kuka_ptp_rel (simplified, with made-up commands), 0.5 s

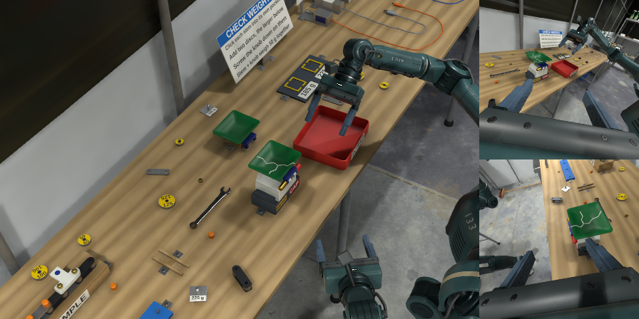R joints 91 47 -65 84 -58 78 -40, 528 -139 225, 11 76 -64, 99 -15 -1, 90. L joints 29 45 28 131 -71 87 -4, 352 233 272, 48 -84 -25, -87 -50 2, 88. Torso joints 261. Base. Camera 148 1003 1395, 33 -59 -73, -90 -44 -6

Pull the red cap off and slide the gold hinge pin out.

R: PTP_REL {A1 -2.05, A2 -1.24, A3 -0.88, A4 -0.69, A5 -1.19, A6 -2.07, A7 -1.48}
R: GRIP(68.3)
L: PTP_REL {A1 16.02, A2 -5.54, A3 -29.32, A4 -16.56, A5 -6.61, A6 1.69, A7 -15.66}
L: GRIP(67.6)
SET_torso({t1 -1.4})
